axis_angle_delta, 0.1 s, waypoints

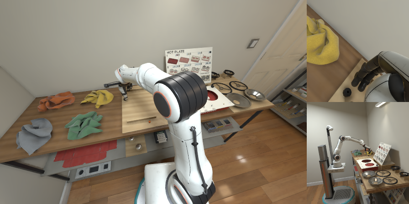R 660 324 71, 0 -1 -100, 95 30 0, 36, tips 21 38 176, 33 95 178, 9 95 178, -14 57 94, -30 55 85. Base. Head -5 45. Camera 22 150 621, 70 -6 -71, -9 -100 0

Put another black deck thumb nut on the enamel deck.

position: 1.2 1.0 -2.5; rotation: 0.95 -0.14 -0.27 0.1; gripper: 3.4; thumb: 0.0 0.0 0.0; ring: 0.0 0.0 0.0; little: 0.0 0.0 0.0
base: 0.0 0.0 0.0
head: 0.0 -0.2
